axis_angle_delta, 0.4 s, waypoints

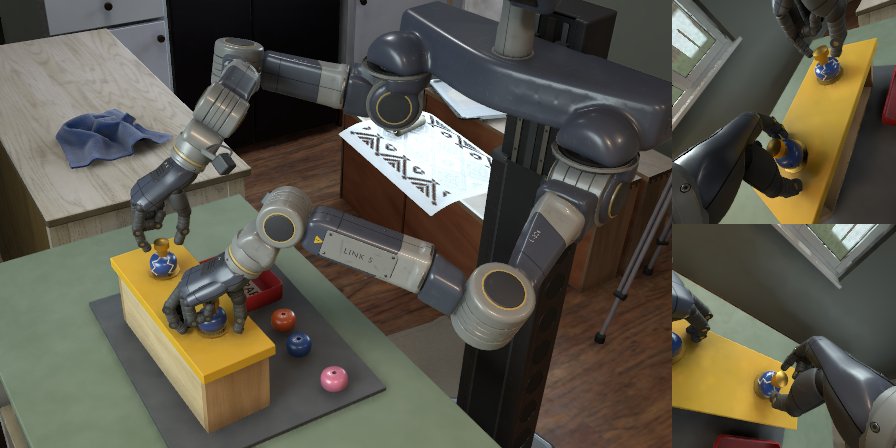R 575 -233 199, 0 0 -100, 95 -30 0, 22, tips 15 20 124, 15 72 126, 6 43 74, -10 40 66, -21 39 59. L 602 -60 152, 0 -1 -100, -73 69 -1, 67, tips 14 -5 124, 23 -86 125, 6 -87 125, -10 -40 64, -21 -39 58. Base. Camera 1108 769 957, -56 -62 -54, -75 66 3

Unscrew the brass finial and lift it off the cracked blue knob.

right position: 0.2 0.0 -0.1; rotation: 0.00 0.00 -1.00 27.7; gripper: 1.2; thumb: 0.0 0.6 0.0; index: 0.0 -0.9 0.0; middle: 0.0 0.0 -0.1; ring: 0.0 0.0 0.0; little: -0.1 0.0 0.0
left position: 0.0 0.2 -1.5; rotation: 0.80 -0.20 0.57 0.7; gripper: 6.6; thumb: 0.1 -0.2 0.0; index: 0.1 -0.1 0.0; middle: 0.0 -0.1 0.1; ring: 0.0 0.0 0.0; little: 0.0 0.0 -0.1
base: 0.0 0.0 0.0
